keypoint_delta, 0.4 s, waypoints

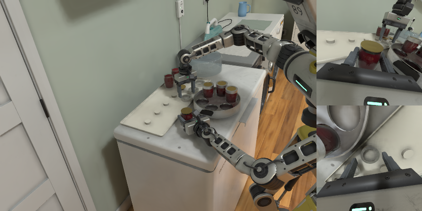R 78 725 1236, 0 100 0, -88 1 -48, 73. L 57 721 1022, -40 9 91, 92 0 40, 59. Base. Camera 1619, -6 54 84, 99 10 0

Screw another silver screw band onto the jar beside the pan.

R498522501500501499499500500 L500501500490499496510500505 B500500500
